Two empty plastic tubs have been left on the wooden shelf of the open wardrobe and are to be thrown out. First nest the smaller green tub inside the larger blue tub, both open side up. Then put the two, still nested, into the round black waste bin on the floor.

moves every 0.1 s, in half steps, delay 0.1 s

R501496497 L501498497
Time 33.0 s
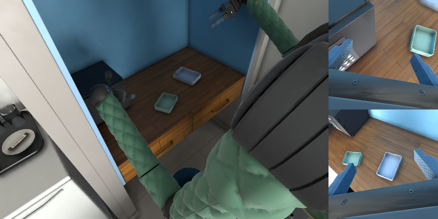C547 R555623527419558504509507599110e664650433 L438662434512565575596510475110e503672299

R501498497 L501496497
R501502497
R500508496e493512504 Le492508510
R500514496e492520505 Le490518514
R499520498e493526507 L499496498e488522515
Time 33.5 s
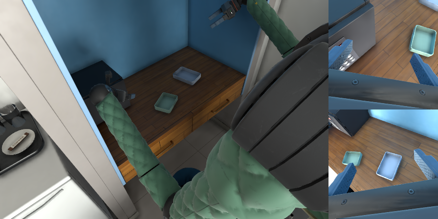C547 R555624527419558504509507599110e664651433 L438662434512565575596510475110e502672299

R499524498e493526507 Le486522516
R501528497e493530504 Le486526516
R500532496e493536504 Le486530516
R501534497e493538504 Le483532518
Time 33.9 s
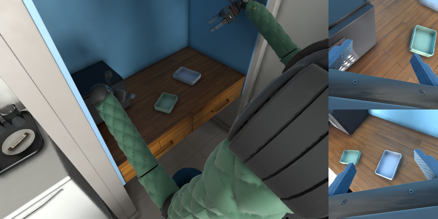C547 R555630527419558503509507599110e663657433 L438662434512565575596510475110e501678301

R501538497e493540504 Le484534520
R501538497e493540504 Le482532521
R500540496e493542504 Le482534521
R499540498e493542504 Le482534521
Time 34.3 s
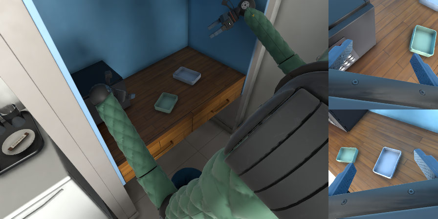C547 R555639527419558503509507599110e663666433 L438662434512565575596511475110e498685304

R499540498e493542504 Le482534521
R501536497e494540506 Le482532521
R500534496e494540506 Le482530521
R501530497e494534506 Le484526520
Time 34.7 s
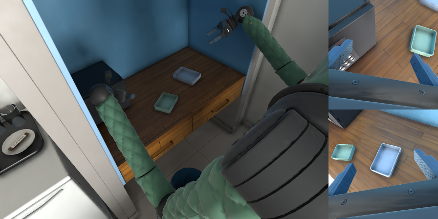C547 R555649527419558503509507599110e663675433 L438662434512565575596510475110e495693307

R501526497e493530504 Le487522517
R501520497e493524504 L499498498e489518516
R500516496e493520504 Le491514513
R499512498e493514504 L501500497
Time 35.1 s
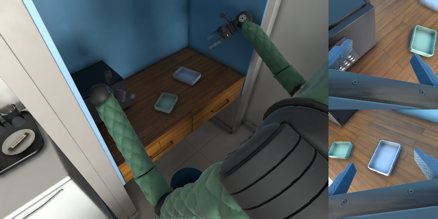C547 R555655527419558504509507599110e663681433 L438662434512565575596510475110e492698310

R499504498e493506504
hold
hold
R481510474504502502460
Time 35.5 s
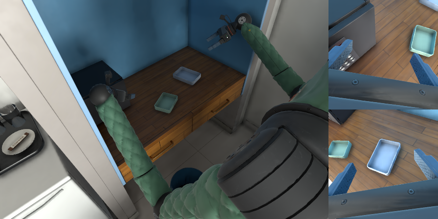C547 R555657527419558504509507599110e663683433 L438662434512565575596510475110e491700310

R461524449505504504460
R446534430506506506460e475544442
R441536426506508506500e470548434
R438542421506510506460e468548428
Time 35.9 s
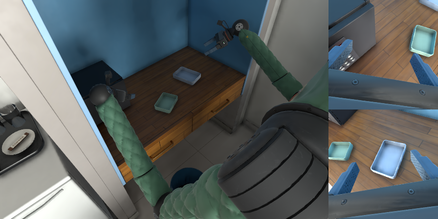C547 R548661518418556507512504599087e662689426 L438662434512565575596510475110e491700310

R439542423506510506460e468544428
R438544421503512505500e464542425
R439542423503512505500e462538425
R437544424502512503500e458536420
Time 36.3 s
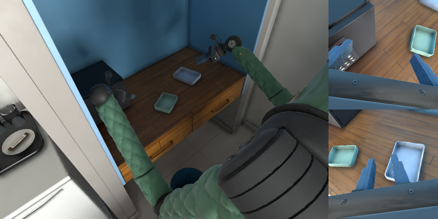C547 R535671502417553516519501598030e656699410 L438662434512565575596510475110e491700310

R437546424504512502500e455534418
R441546426504514502500e453532416
R441548426502514503500e450530411
R439546427501514502500
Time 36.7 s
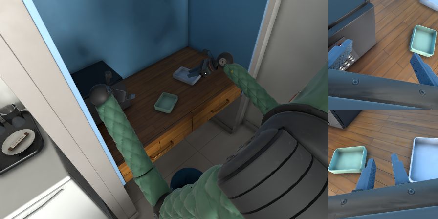C547 R522681487417551525528500596030e648706391 L438662434512565575596510475110e491700310

R443546432501516502500
R451540441501514502500
R462532451498512501500
R478516473
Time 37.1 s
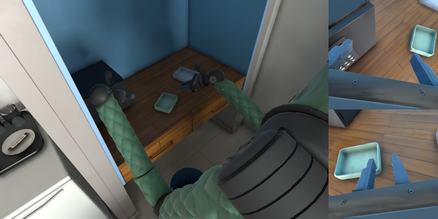C547 R510691473420549534538499592030e638711372 L438662434512565575596510475110e491700311

R494506490500502500500
hold
hold
hold
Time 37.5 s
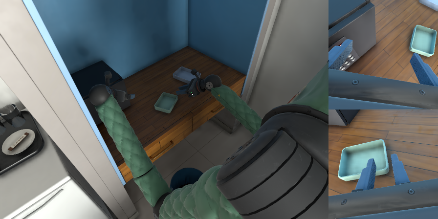C547 R507694469421549536541500591030e635711367 L437662434512565575596510475110e491700311

R502496499
R502494499
R503494498
hold
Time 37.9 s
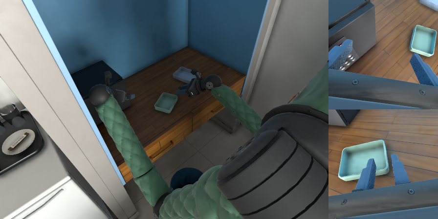C547 R507693469421549536541500591030e635711367 L437662434512565575596510475110e491700311

hold
hold
R480510510
R462524519501500502500
R457536522e462498515
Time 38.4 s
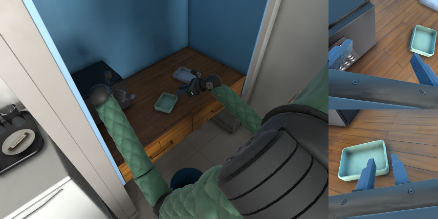C547 R506694470421549536541500591030e634711367 L438662434512565575596510475110e491700311

R464538518
R474534512501500502500
R487528506
R497516502
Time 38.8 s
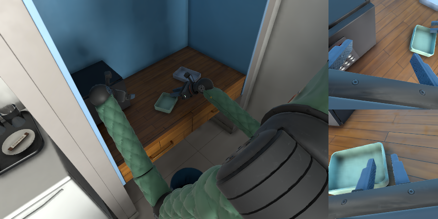C547 R498703474420548536541500591030e628711369 L437662434512565575596510475110e491700311

hold
hold
hold
R502498499498500501470
hold
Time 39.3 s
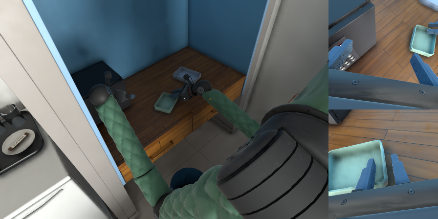C547 R497705474420548536541500591030e629711369 L437662434512565575596510475110e491700310

R500496500500500500500
hold
hold
R502498499
R505480504500496500500
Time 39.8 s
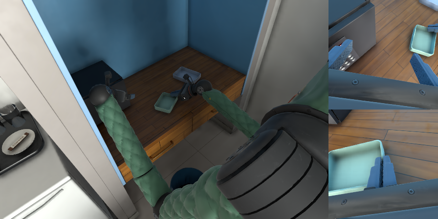C547 R497705474420548536541500591003e628711369 L437662434512565575596510475110e491700311

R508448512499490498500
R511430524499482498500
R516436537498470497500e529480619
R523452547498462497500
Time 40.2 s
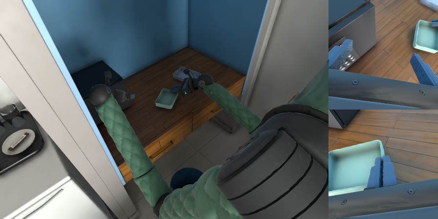C547 R498697477418549530535500594003e631710379 L437662434512565575596510475110e491700311

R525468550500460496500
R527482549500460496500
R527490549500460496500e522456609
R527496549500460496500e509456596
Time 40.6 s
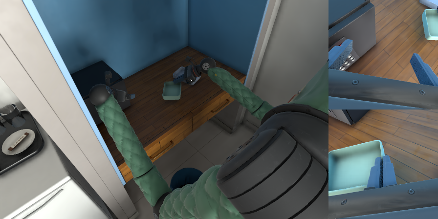C547 R503690487415552507508500600003e639702405 L438662434512565575596510475110e491700311

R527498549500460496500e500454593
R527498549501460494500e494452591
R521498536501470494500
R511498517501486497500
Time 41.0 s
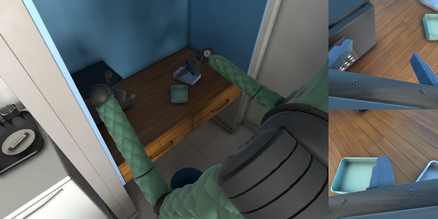C547 R508690498418555482479500598000e641693424 L438662434512565575596510475110e491700310

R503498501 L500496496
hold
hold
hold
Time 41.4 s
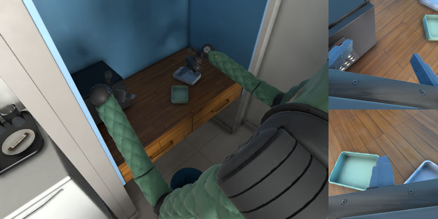C547 R510690500420556477472500596000e641691428 L438662434512565575596510475110e491700310

R499496498500500500530
R501496497
R501496497
hold
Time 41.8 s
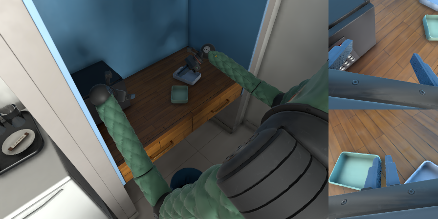C547 R510690501420556477472500596021e641691428 L438662434512565575596510475110e491700310

R498500494500506500500
R495512484502518499500
R491524475501528497500
R489526471501534497500
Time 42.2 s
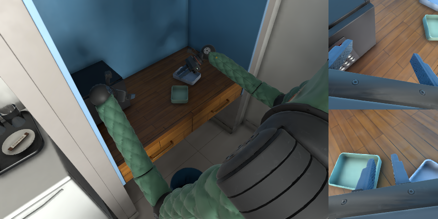C547 R509691499419556482478500598030e642692426 L438662434512565575596510475110e491700310

R490530473501534497500e494532438
R488542477502530499500e486532438
R488548481502522499500e484524449
R491542489502512499500
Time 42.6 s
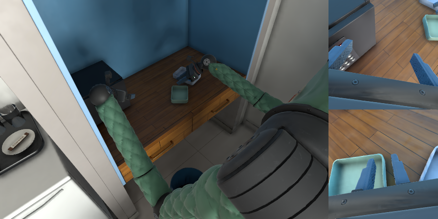C547 R507699494418558501502500600030e643699412 L438662434512565575596510475110e491700310

R495530496500506500500
R497514499500502500500
R499502498
hold
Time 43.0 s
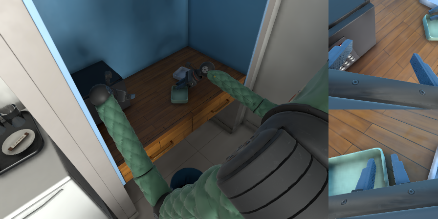C547 R505706493419558506507500600030e642701407 L438662434512565575596510475110e491700310

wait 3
R499496498
hold
hold
R501498497500500500470
hold
hold
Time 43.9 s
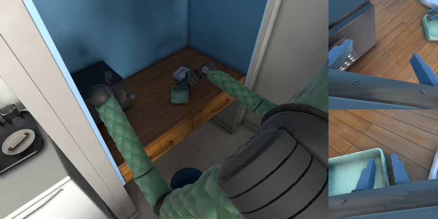C547 R505706493419558506507500600030e642701408 L438662434512565575596510475110e491700310

R499496498
R499494498
R502470503500494500500
R504442510501488497500
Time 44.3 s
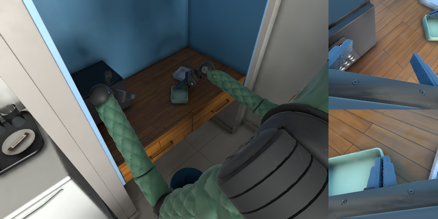C547 R505706493419558506507500600003e642701408 L438662434512565575596510475110e491700310

R507434519500480496500e491470567
R512446526500470496500e489462580
R514462534500464493500e487456587
R515474535500462493500
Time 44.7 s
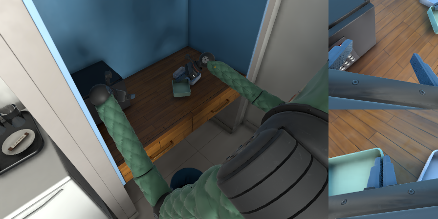C547 R506695497420560494493500600003e642696420 L438662434512565575596510475110e491700310

R513484532501462494500
R514488534503462493500
R516496533503464493500
R516496533503466493500
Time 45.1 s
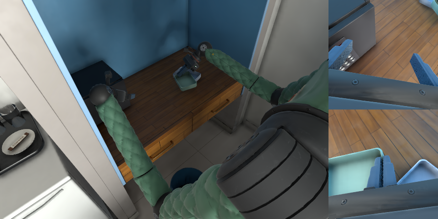C547 R509692504428564474466500594003e640686436 L438662434512565575596510475110e491700310

R516500533503464493500
R515500535503462493500e456452557
R515500535504464495500e451452553
R514500534504464495500e452450552
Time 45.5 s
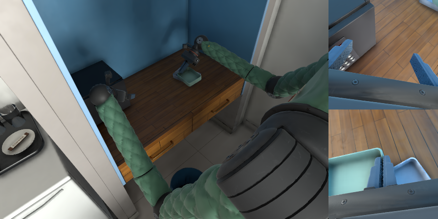C547 R513693512440567457442500581003e635677448 L438662434512565575596510475110e491700310

R517500534506466494500e454448551
R517498534506466494500e453448549
R512496523504476495500
hold
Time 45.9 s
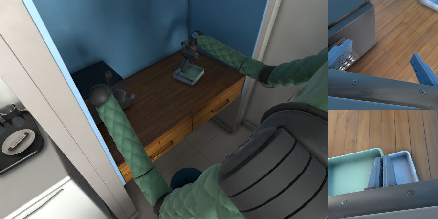C547 R516694520455570445423500564003e627667458 L438662434512565575596510475110e491700310

hold
R501496497
hold
R492498503
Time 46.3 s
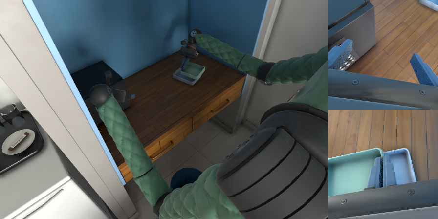C547 R517694521458571444420500560003e626665459 L438662434512565575596511475110e491700310

R475496516498502501500
R463496528
R465502527498500501500
R476510515
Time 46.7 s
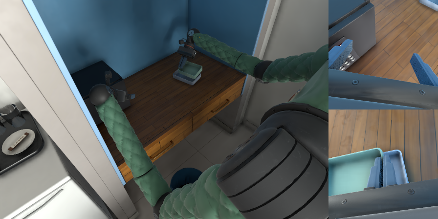C547 R512694525457570443421501561003e620662461 L438662434512565575596510475110e491700310

R489520502
R496522493499502503500
R495518489497502502500
R496512490495500503500
